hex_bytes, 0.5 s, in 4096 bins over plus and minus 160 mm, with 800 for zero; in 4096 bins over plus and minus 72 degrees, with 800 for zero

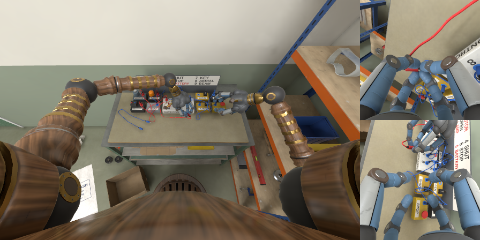R 241 643 475, -63 70 33, 47 0 88, 57, tips 0 -38 179, 39 0 179, 0 38 178, -39 0 179. L 52 776 502, 40 89 -22, -88 44 20, 8, tips 0 13 174, 16 4 176, -3 -15 175, -10 0 173. Base. Head 0 60. Camera 920, 0 87 50, 100 0 0

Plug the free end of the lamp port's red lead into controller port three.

A6C518D35800800800B4E80080080080080080080080080080080080085AB2463298A8D04F0FFF800800800800800800800800800800800800800800800800800
